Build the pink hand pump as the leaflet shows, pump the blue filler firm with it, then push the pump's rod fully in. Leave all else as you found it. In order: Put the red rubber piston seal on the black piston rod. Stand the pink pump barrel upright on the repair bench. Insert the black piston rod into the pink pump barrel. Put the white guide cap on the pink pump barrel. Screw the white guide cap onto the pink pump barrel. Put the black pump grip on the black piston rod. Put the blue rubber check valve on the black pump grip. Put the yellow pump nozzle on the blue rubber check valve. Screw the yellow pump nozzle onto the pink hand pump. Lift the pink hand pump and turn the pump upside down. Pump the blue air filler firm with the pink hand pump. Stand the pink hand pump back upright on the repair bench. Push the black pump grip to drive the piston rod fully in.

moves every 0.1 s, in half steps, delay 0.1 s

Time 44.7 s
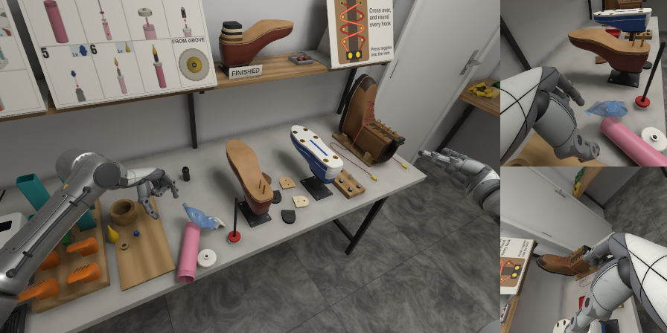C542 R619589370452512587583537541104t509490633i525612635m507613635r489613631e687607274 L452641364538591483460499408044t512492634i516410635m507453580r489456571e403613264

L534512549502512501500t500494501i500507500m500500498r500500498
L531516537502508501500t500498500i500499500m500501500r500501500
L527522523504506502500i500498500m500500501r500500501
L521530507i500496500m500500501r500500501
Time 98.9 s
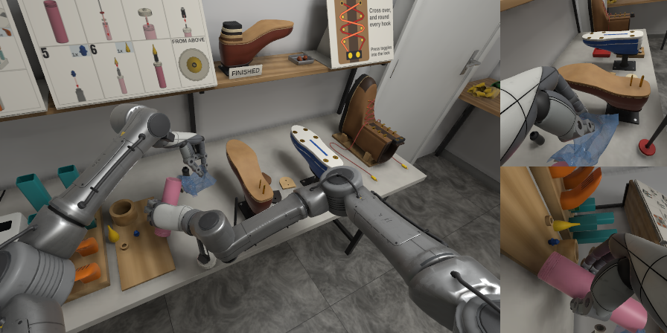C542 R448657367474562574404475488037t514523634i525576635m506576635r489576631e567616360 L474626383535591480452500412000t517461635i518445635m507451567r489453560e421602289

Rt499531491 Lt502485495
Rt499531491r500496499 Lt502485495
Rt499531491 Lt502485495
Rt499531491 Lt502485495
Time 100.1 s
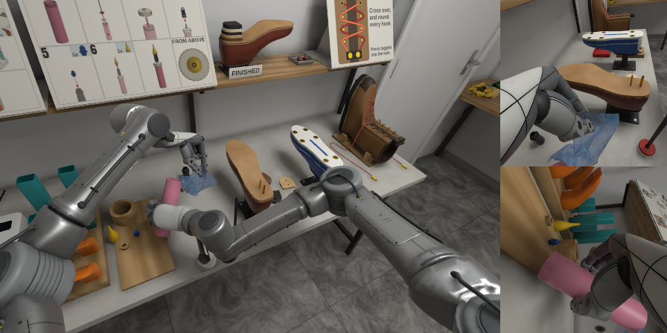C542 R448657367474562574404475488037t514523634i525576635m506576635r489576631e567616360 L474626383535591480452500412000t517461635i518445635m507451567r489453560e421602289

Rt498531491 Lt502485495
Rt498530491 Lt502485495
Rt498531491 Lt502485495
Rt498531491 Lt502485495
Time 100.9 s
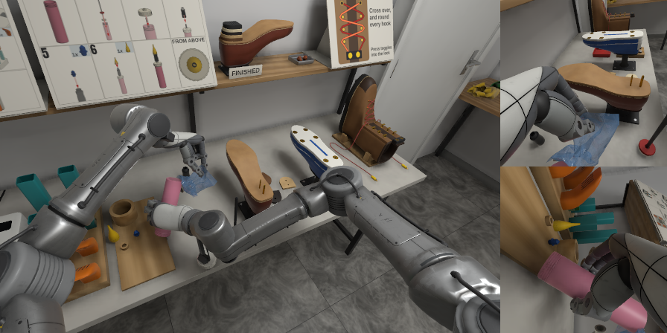C542 R448657367474562574404475488037t514523634i525576635m506576635r489576631e567616360 L474626383535591480452500412000t517461635i518445635m507451567r489453560e421602289

Rt498531490 Lt502485495
Rt498531490 Lt502485495
Rt498530491 Lt502485495
Rt498530491 Lt502485495
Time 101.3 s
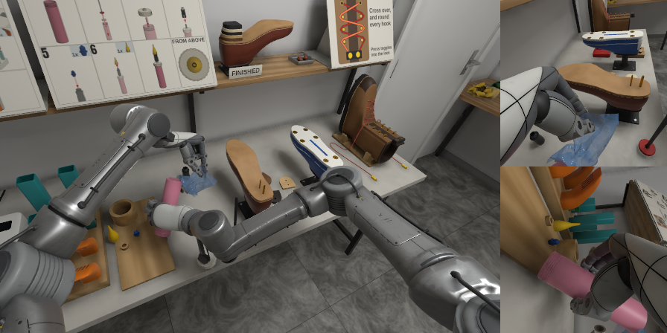C542 R448657367474562574404475488037t514523634i525576635m506576635r489576631e567616360 L474626383535591480452500412000t517461635i518445635m507451567r489453560e421602289

Rt498530491 Lt502485495
Rt498531491 Lt502485495
Rt498530491 Lt502485495
Rt497530491 Lt502485495
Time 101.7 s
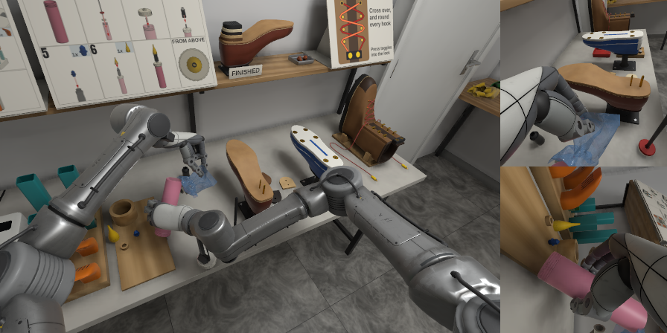C542 R448657367474562574404475488037t514523634i525576635m506576635r489576631e567616360 L474626383535591480452500412000t517461635i518445635m507451567r489453560e421602289

Rt497530491 Lt502485495
Rt497530491 Lt502485495
Rt497530491 Lt502485495
Rt497530491 Lt502485495
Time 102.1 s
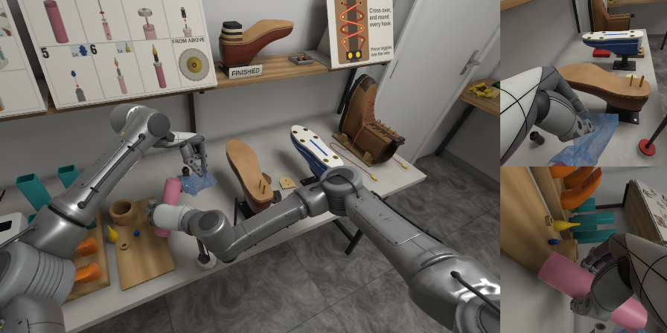C542 R448657367474562574404475488037t514523634i525576635m506576635r489576631e567616360 L474626383535591480452500412000t517461635i518445635m507451567r489453560e421602289

Rt497530491 Lt502485495
Rt497530491 Lt502484495
Rt497530491 Lt502484495
Rt497530491 Lt502485495
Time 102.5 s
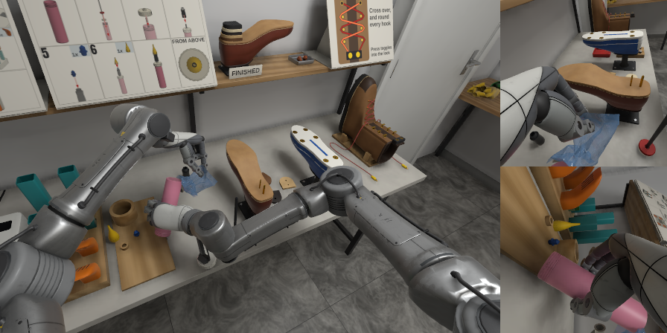C542 R448657367474562574404475488037t514523634i525576635m506576635r489576631e567616360 L474626383535591480452500412000t517461635i518445635m507451567r489453560e421602289

Rt497530491 Lt502485495
Rt497530491 Lt502484495
Rt497530491 Lt502484495
Rt497530491 Lt502484495
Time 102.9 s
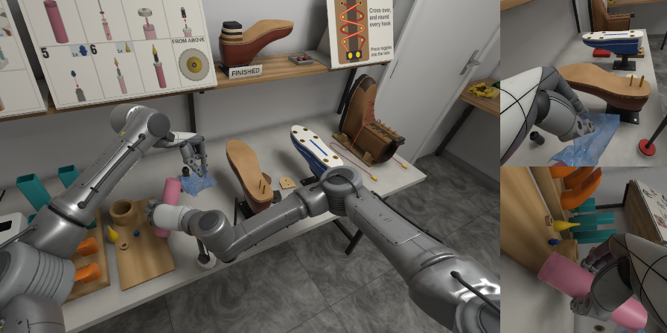C542 R448657367474562574404475488037t514523634i525576635m506576635r489576631e567616360 L474626383535591480452500412000t517461635i518445635m507451567r489453560e421602289

Rt497530491 Lt502484495
Rt497530491 Lt502485495
Rt497530491 Lt502485495
Rt497530491m501495498 Lt502485495
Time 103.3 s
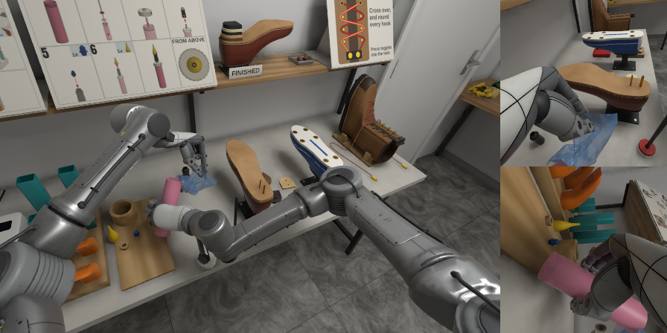C542 R448657367474562574404475488037t514523634i525576635m506576635r489576631e567616360 L474626383535591480452500412000t517461635i518445635m507451567r489453560e421602289

Rt497530491 Lt502484495
Rt497530491 Lt502484495
Rt497530491m500496499 Lt502485495
Rt497530491 Lt502485495
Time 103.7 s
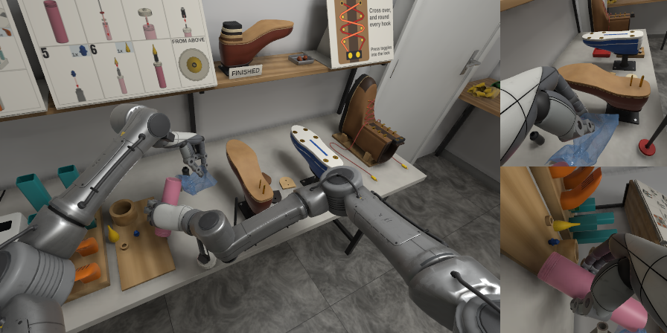C542 R448657367474562574404475488037t514523634i525576635m507576635r489576631e567616360 L474626383535591480452500412000t517461635i518445635m507451567r489453560e421602289

Rt497530491 Lt502485495
Rt497530491 Lt502484495
Rt497530491 Lt502484495
Rt497530491 Lt502484495
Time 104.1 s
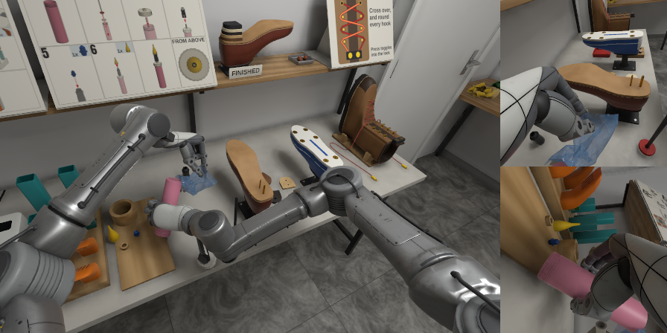C542 R448657367474562574404475488037t514523634i525576635m507576635r489576631e567616360 L474626383535591480452500412000t517461635i518445635m507451567r489453560e421602289

Rt497530491 Lt502485495
Rt497530491 Lt502485495
Rt497530491 Lt502484495
Rt497530491 Lt502484495
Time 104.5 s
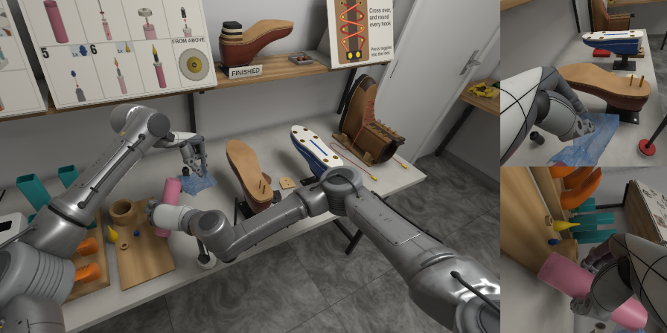C542 R448657367474562574404475488037t514523634i525576635m507576635r489576631e567616360 L474626383535591480452500412000t517461635i518445635m507451567r489453560e421602289

Rt497530491 Lt502484495
Rt497530491 Lt502484495
Rt497530491 Lt502484495
Rt497530491 Lt502484495
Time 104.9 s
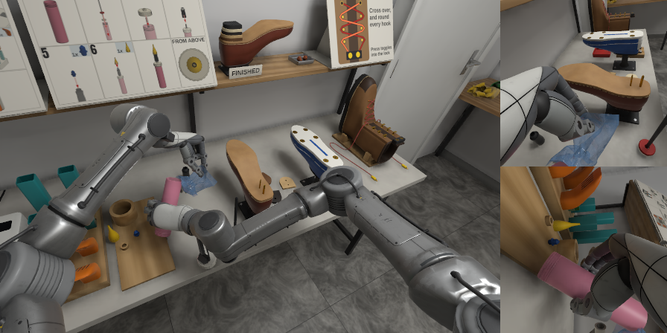C542 R448657367474562574404475488037t514523634i525576635m507576635r489576631e567616360 L474626383535591480452500412000t517461635i518445635m507451567r489453560e421602289

Rt497530491 Lt502484495
Rt497530491 Lt502484495
Rt497530491 Lt502484495
Rt497530491 Lt502484495
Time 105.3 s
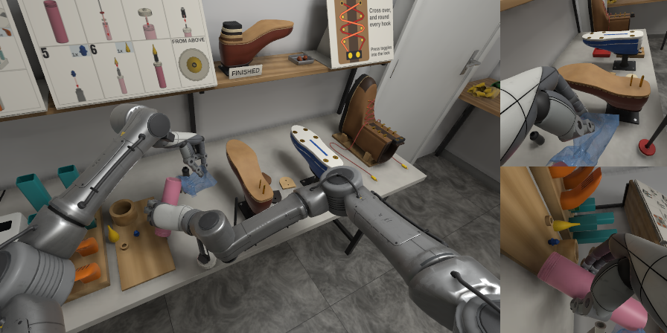C542 R448657367474562574404475488037t514523634i525576635m507576635r489576631e567616360 L474626383535591480452500412000t517461635i518445635m507451567r489453560e421602289

Rt497530491 Lt502484495
Rt497530491 Lt502484495
Rt497530491 Lt502484495
Rt497530491 Lt502484495
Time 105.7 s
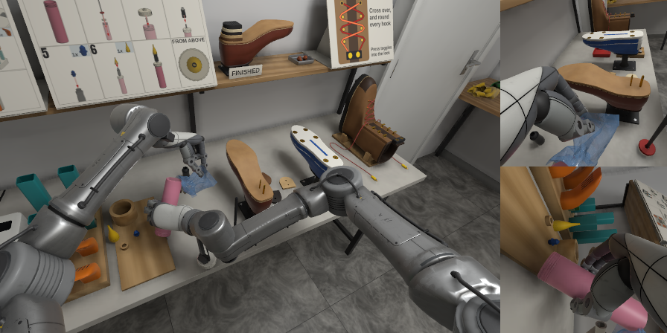C542 R448657367474562574404475488037t514523634i525576635m507576635r489576631e567616360 L474626383535591480452500412000t517461635i518445635m507451567r489453560e421602289

Rt497530491 Lt502484495
Rt497530491 Lt502484495
Rt497530491 Lt502484495
Rt497530491m499495499 Lt502484495
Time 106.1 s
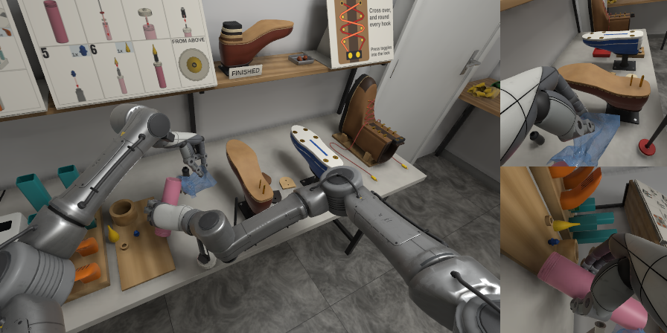C542 R448657367474562574404475488037t514523634i525576635m507576635r489576631e567616360 L474626383535591480452500412000t517461635i518445635m507451567r489453560e421602289

Rt497530491 Lt502484495
Rt497530491 Lt502484495
Rt497530491 Lt502484495
Rt497530491 Lt502485495
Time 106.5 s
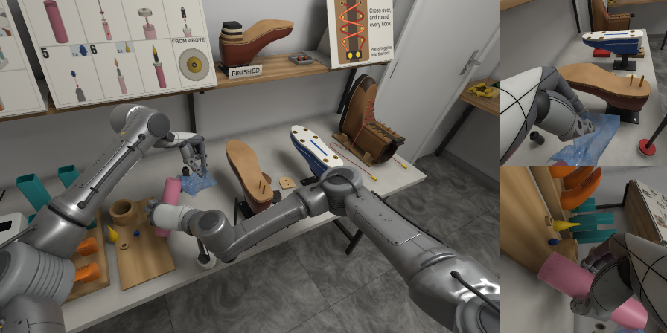C542 R448657367474562574404475488037t514523634i525576635m506576635r489575631e568616360 L474626383535591480452500412000t517461635i518445635m507451567r489453560e421602289

Rt497530491 Lt502485495
Rt496530491 Lt502485495
Rt496530491 Lt502484495
Rt496530491 Lt502485495
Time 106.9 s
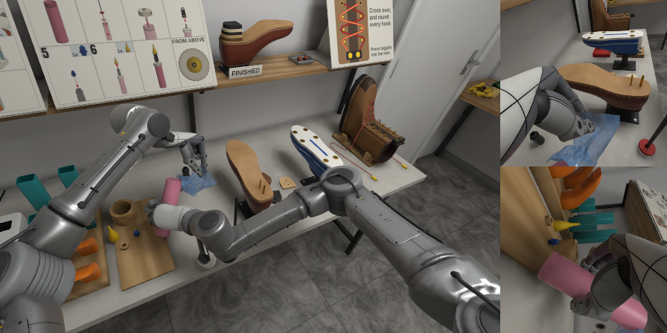C542 R448657367474562574404475488037t514523634i525576635m506576635r489575631e567616360 L474626383535591480452500412000t517461635i518445635m507451567r489453560e421602289

Rt496530491 Lt502485495
Rt496530491 Lt502485495
Rt496530491 Lt502485495
Rt496530491 Lt502485495
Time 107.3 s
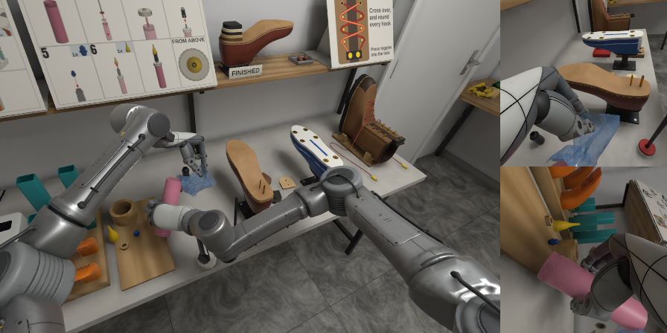C542 R448657367474562574404475488037t514523634i525576635m506576635r489575631e568616360 L474626383535591480452500412000t517461635i518445635m507451567r489453560e421602289

Rt496530491 Lt502485495
Rt496530491 Lt502485495
Rt496530491 Lt502485495
Rt496530491 Lt502485495
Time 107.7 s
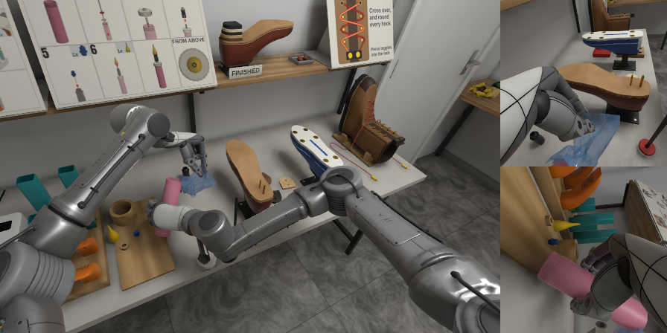C542 R448657367474562574404475488037t514523634i525576635m506576635r489575631e568616360 L474626383535591480452500412000t517461635i518445635m507451567r489453560e421602289

Rt496530491 Lt502485495
Rt496530491 Lt502485495
Rt496530491 Lt502485495
Rt496530491 Lt502485495
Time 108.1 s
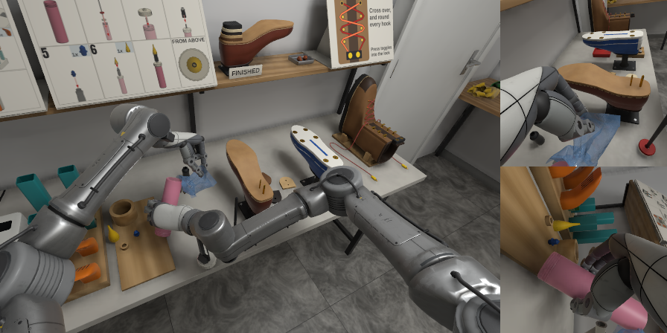C542 R448657367474562574404475488037t514523634i525576635m506576635r489575631e568616360 L474626383535591480452500412000t517461635i518445635m507451567r489453560e421602289

Rt496530491m500496499 Lt502485495
Rt496530491 Lt502485495
Rt496530491 L503496499t502485495
R499498497t496530491 Lt502485495
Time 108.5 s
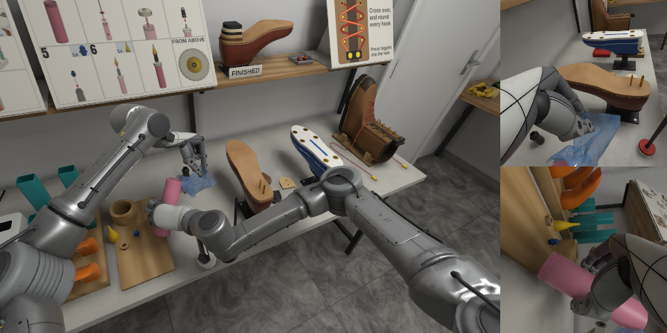C542 R448657367474562574404475488037t514523634i525576635m506576635r489575631e568616360 L474626383535591480452500412000t517461635i518445635m507451567r489453560e421602289

R500494496499500502500t496530491 L503494499t502485495
R500490496497500505500t496530491 L502494501t502485495
R502488496497500507500t496530491 L502494501t502485495
R500486496496500509500t496530491 L500494500t502485495
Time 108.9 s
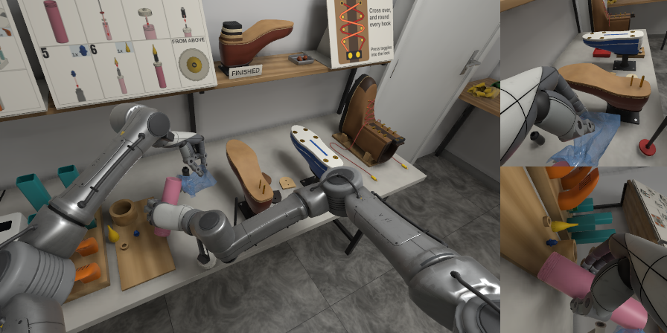C542 R448656367473562574405473488037t514523634i525576635m506576635r489576631e568617360 L473626384535591480452500412000t517461635i518445635m507451567r489453560e422602289

R501482494497500512500t496530491 L499494502t502485495
R502478492495502515500t496530491 L497492501t502485495
R502474492494502517500t496530491 L496492503t502485495
R502472492493502521500t496530491 L496490503t502485495
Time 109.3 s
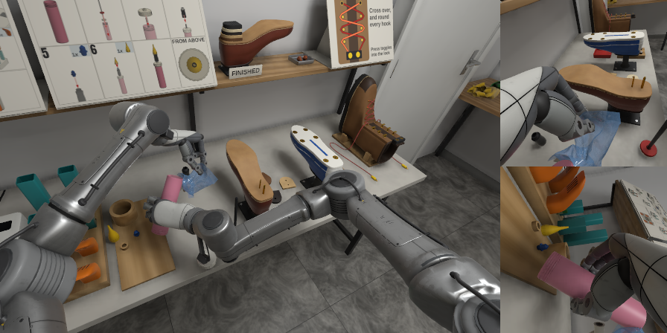C542 R448652366468562572407464490037t514523634i525576635m507576635r489576631e570620359 L473625384536591480452500412000t517461635i518445635m507451567r489453560e422601290

R503466495492502523500t496530491e511522494 L496488505t502485495
R504464495492504523500t496530491m500495498e510522493 L495486506t502485495
R503460493493504525500t495530491e511526492 L494484508t502485495
R504460491492504527500t495530491 L496484509t502485495
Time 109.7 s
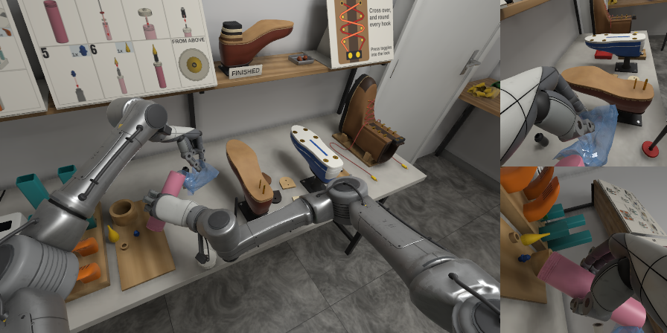C542 R448646364460561569413450494037t514523634i525576635m507576635r489576631e573624358 L472623386536591480452500412000t517461635i518445635m507451567r489453560e423600291

R506458492492504527500t495530491 L495484511t502485495
R505456494491504529500t495530491 L494482513t502485495
R507454494491504529500t495530491 L494480513t502485495
R508452493491504529500t495530491e506528487 L494484508t502485495
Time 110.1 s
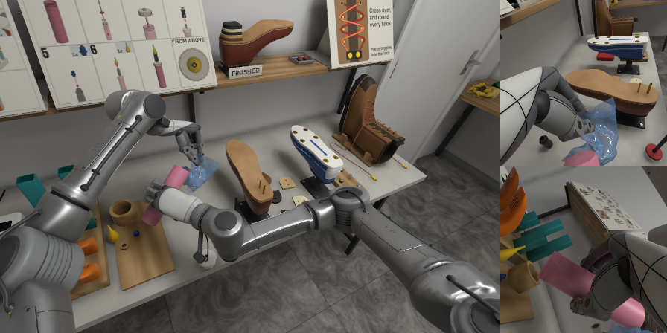C542 R448637363451557566425434501037t514523634i525576635m507576635r489577631e576630356 L470620389536591480452500412000t517461635i518445635m507451567r489453560e426597293

R508452493491504529500t495530491e506528487 L491488505t502485495
R510452493491504529500t496530491i498483496e502528486 L487490499t502485495
R511454494490504526500t495530491e500530485 L486492496t502485495
R511454494490504526500t495530491e499528484 L485492493t502485495
